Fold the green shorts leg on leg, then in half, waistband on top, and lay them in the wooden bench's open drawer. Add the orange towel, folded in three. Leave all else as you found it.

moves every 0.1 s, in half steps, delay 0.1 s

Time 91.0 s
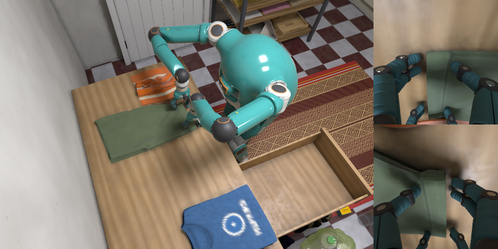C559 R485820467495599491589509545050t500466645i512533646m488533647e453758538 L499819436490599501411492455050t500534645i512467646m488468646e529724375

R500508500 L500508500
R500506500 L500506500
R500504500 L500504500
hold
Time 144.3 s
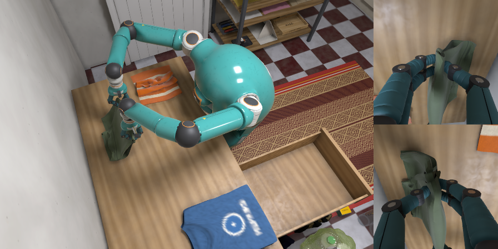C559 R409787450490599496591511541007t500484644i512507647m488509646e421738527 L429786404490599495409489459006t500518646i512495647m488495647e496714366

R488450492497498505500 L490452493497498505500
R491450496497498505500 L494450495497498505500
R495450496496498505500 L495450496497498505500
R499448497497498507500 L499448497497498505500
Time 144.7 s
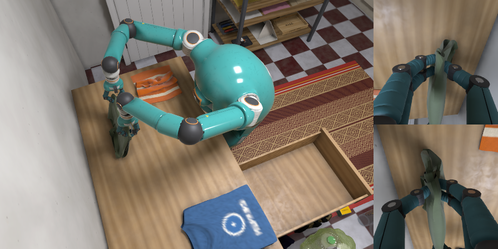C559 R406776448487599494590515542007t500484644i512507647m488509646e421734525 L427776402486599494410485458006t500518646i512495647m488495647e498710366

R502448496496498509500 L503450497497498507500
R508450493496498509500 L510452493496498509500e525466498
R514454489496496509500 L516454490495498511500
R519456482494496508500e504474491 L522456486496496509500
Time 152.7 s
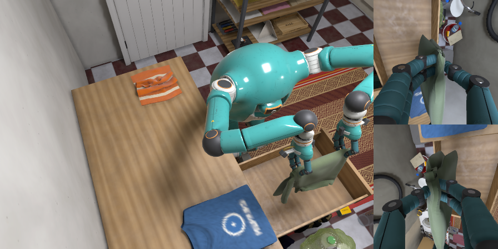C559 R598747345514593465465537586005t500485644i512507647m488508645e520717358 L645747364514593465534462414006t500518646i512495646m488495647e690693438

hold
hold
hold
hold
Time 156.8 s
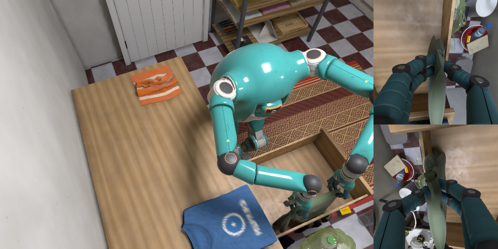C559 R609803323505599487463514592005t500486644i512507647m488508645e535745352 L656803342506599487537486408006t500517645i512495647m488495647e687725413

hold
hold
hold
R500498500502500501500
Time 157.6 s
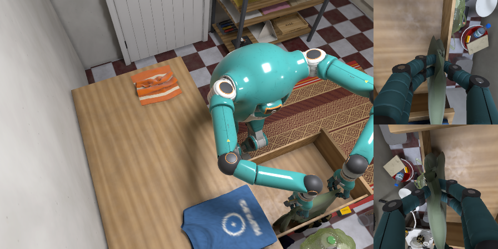C559 R609803323505599487463514592005t500486644i512507647m488508645e535745352 L656803342506599487537486408006t500517645i512495647m488495647e687725413

R493524510502498501500 L495524511502500505500
R492528514503498503500 L492528516502502505500
R489530519503500503500 L489530519e507508503
R488526521 L489528524503500503500e506502505
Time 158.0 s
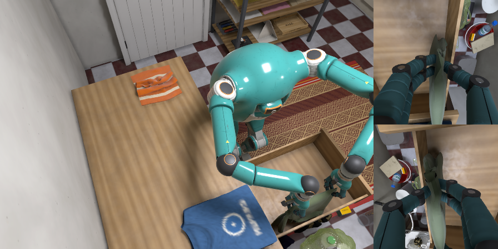C559 R608809326503599489462512592005t500486644i512507647m488508645e534748352 L654809344502599488537488408006t500517645i512495647m488495647e689727413

R487522525502500501500 L487524527
R487522527503500503500 L489522528504500502500
R489522528503500503500 L489520528
R488522530504500502500 L488520530504498502500
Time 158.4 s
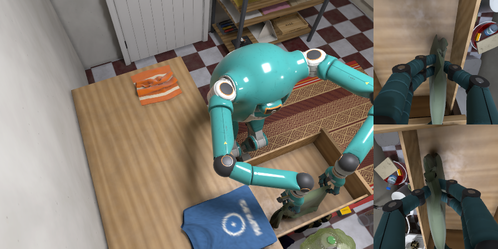C559 R605814331502599490462510592005t500486644i512507647m488508645e531750352 L652815350500599490537490408006t500517645i512495647m488495647e690728414

R488522530504500502500 L488522530
R489524528503500503500 L489524528504500502500
R490524526503500503500 L490524526
R488526525504500502500 L490524526504500502500
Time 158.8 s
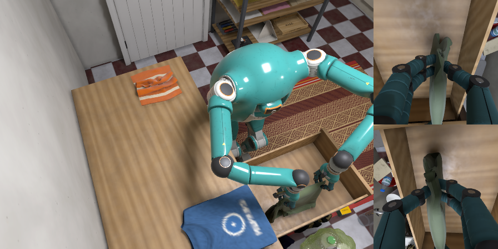C559 R603819338500600492462507592005t500486644i512507647m488508645e529753352 L649820357499600492537493408006t500517645i512495647m488495647e691730415

R488526525504500502500 L489524528504500502500
R490526526 L489526528
R490524526504500502500 L490526526502500501500
R488526525 L490526526504500502500
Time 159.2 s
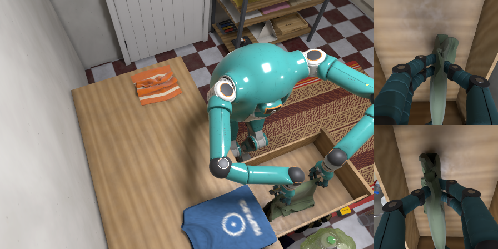C559 R600825344499600494462505592005t500486644i512507647m488508645e527756352 L647826363498600494537495407006t500517645i512495647m488494647e692732415

R489526524503500503500 L488526525
R489528524 L489526524504500502500
R490528526504500502500 L491526524
R491526524 L491526524504500502500e497506497
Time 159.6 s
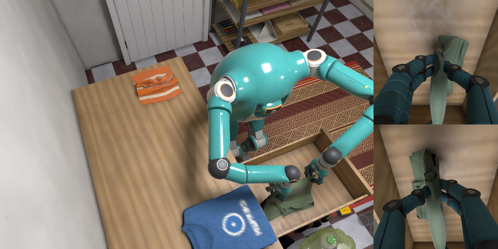C559 R598831349497600496462502592005t500486644i512507647m488508645e526759352 L644832368497600496537497407006t500517645i512495647m488494647e692734415

R489526524502500501500 L491526524
R489528524 L491526524502500501500
R492530523503500503500 L491528524504498502500
R491530524e502510501 L491528524
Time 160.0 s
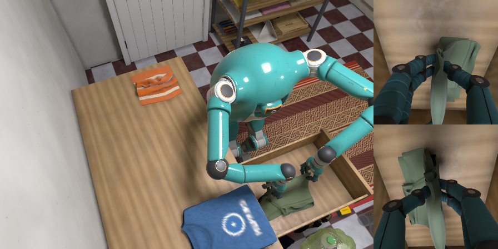C559 R596837355496600498462501593005t500486644i512507647m488508645e525762353 L642838373496600498537499407006t500517645i512495647m488494647e692736414

R489528524504500502500 L491528524502500501500
R490526522 L489528524504500502500
R492528523502500501500 L489528524
R491530524503500503500 L491528524502500501500
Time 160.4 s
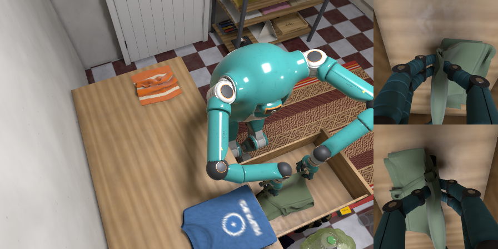C559 R594844360495600500462498593005t500486644i512507647m488508645e525765354 L640844379496600500537502407006t500517645i512495647m488494647e692740413

R489528524 L491528524504500502500
R490528522502500501500 L492528523
R490528522504500502500 L492528523502500501500
R490528522 L492528523504500502500
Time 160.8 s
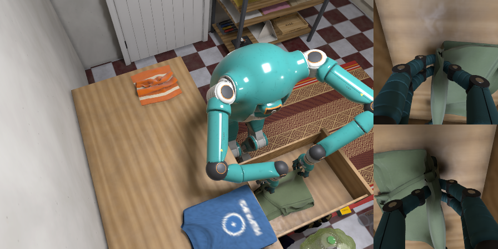C559 R591850365493600501462496593005t500486644i512507647m488508645e525769355 L638850384495600502537504407006t500517645i512495647m488494647e691744412

R493524519501500503500 L492522518
R495516515 L494516513
R497508507 L497508507
hold
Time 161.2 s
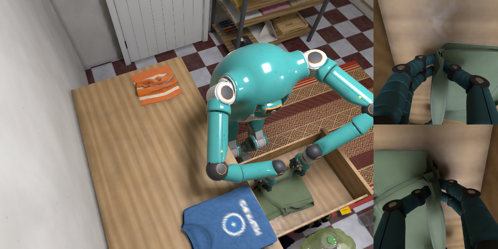C559 R590855369492600502462495592004t500486644i512507647m488508645e525773355 L636855388494600503537505407006t500517645i512494647m488494647e691748412

hold
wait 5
R499504502502500501500 L501504503502500501500
R497508505 L499508506
R496514509 L495512511
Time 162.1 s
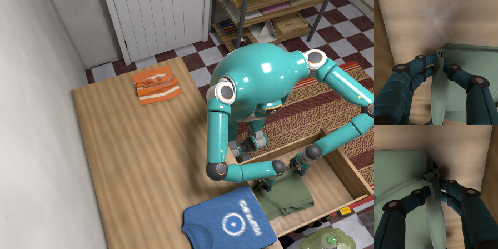C559 R590855369492600503462494592004t500486644i512507647m488508645e525773356 L636856388494600504537506407006t500517645i512494647m488494647e691749412

R494520513 L493516515503500499500e492506494
R494522513502500501500 L495520515
R494520513 L496518514502498501500
R495516511 L497514512
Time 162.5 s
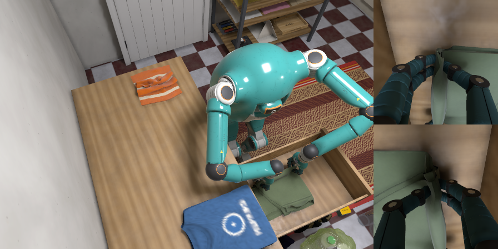C559 R589859372491600504463493592004t500486644i512507647m488508645e525776357 L635859391494600505537507407006t500517645i512494647m488494647e689751411

R497512507 L497510507
L498506504
R498502499502500501500
hold
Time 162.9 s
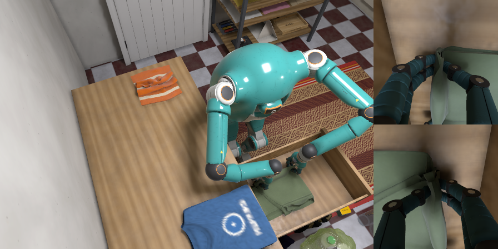C559 R588861373491600504462493592004t500486644i512507647m488508645e524777357 L635861392494600505538507408006t500517645i512494647m488494647e689753411

R500502500
hold
hold
R500500500502500501500t500521490i500480490m500484492 L500500500502500501500t500475488i500520490m500521489
R500498500504500502500t500510495i500493495m500495497 L500498500505500503500t500486494i500507495m500507495
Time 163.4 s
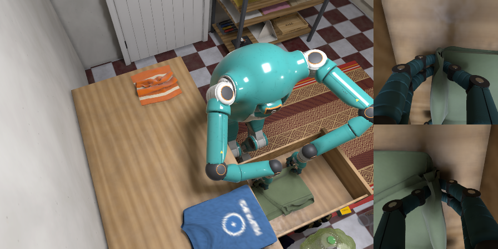C559 R588861373491599505462492592004t500486644i512507647m488508645e525777357 L635861392494600505538507408006t500517645i512494647m488494647e689753411

R501496498505500503500t500492500i500513499m500513500 L502496501508500502500t500504499i500487499m500487499
R500496500509500504500t500483502i500520500m500522501 L502496501510500502500t500515500i500477499m500478499
R500496500509500504500t500481502i500523500m500522501 L500496500509500504500t500517501i500476500m500477499
R500496500509500504500i500517500 L500494500509500504500t500514501i500481500m500482500
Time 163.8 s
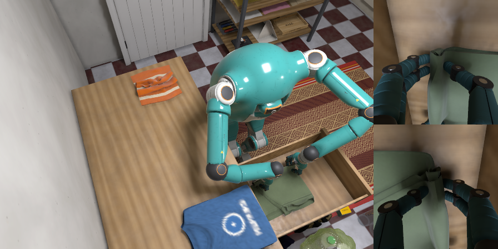C559 R588861374489599510463487592029t500476645i512520647m488522646e525777357 L635860393492599512537514408028t500525645i512479646m488480647e689753411

R500494500509500504500t500495500i500508500m500506500 L501494498509500504500t500505500i500493500m500492500
R500494500509500504500i500502500m500501500 L498494499509500504500t500501500m500498500
R502494501509500504500t500501500 L500496500509500504500t500499500
R502496501509500504500t500502500i500498500m500498500 L500496500509500504500t500499500i500501500m500501500
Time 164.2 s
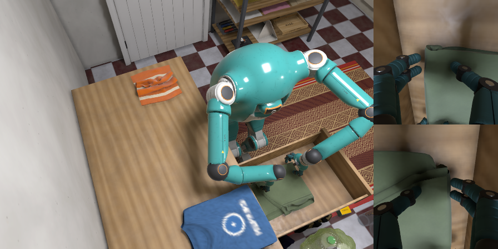C559 R588859374485598517463479591048t500467645i512532647m488532646e526777357 L635859393489598518537521409048t500533645i512468646m488468646e690754412

R500496500510500502500t500506499i500495499m500496499 L501496498510500502500
R500496500510500502500t500500501i500499500m500499500 L500494500512500503500
R500496500509500504500t500499500i500501500m500501500 L500494500511500505500
R502494501509500504500 L500496500509500504500
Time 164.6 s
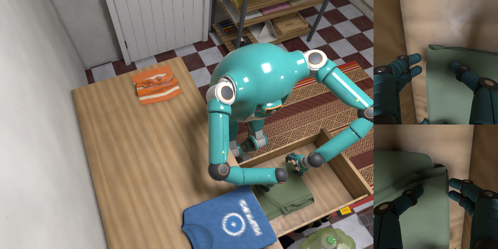C559 R588858374483596524464472589043t500470645i512529646m488529646e527777357 L635858393486595526536530412047t500533645i512468646m488469646e690755412

R501496498507500503500 L500496500507500503500
R499498497505500503500
L500500500502500501500
L500500500
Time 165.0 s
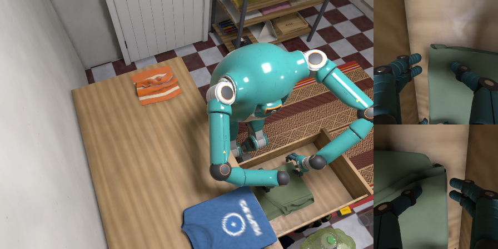C559 R588858374481594529465466587045t500468645i512531646m488531646e529777357 L635857393484594530535534413047t500533645i512468646m488469646e690756412

hold
hold
R504484500496500498500 L500484496496500498500
R508466497493500497500 L502466492491500496500e504462500
R509442489491500496500 L507444485489500495500e509446504
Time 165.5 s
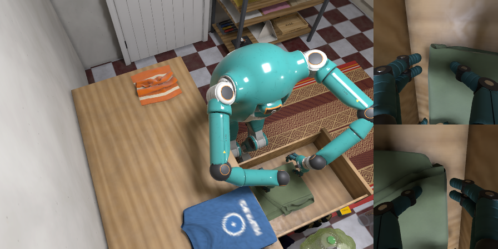C559 R588856374481594528464467587046t500468645i512531646m488531646e529776356 L635856393485594530535534413047t500533645i512468646m488469646e690755412

R510426487491500496500 L509430484491500496500e514440508
R511418485487500494500e491446485 L512420483486500496500
R508418486484500492500e488444488 L513420486483500494500
R509416484482500492500e486446492 L514418484482500492500
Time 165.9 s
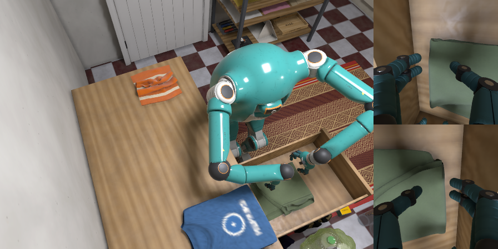C559 R591841371485597519463476590046t500468645i512531646m488531646e527767354 L637841389488597521536524410047t500533645i512468646m488469646e693742414

R509418484484500492500e490450493 L513420486484500492500
R508418484488500492500 L513418486487500494500
R508418484490500493500 L516418485489500495500
R508418484489500495500 L516418485489500495500
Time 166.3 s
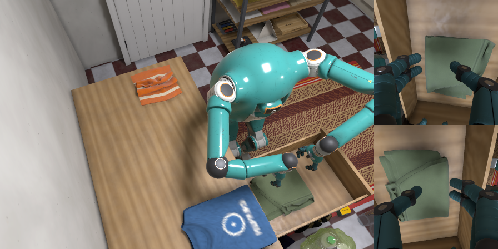C559 R593823367491599507462490592046t500468645i512531646m488531646e524755352 L640823386493599508538510408047t500533645i512468646m488469646e696728420

R508418484489500495500 L515420487489500495500
R508418484489500495500 L515420487489500495500
R508418484491500496500 L516418485489500495500
R508418484491500496500 L516418485491500496500e503456532
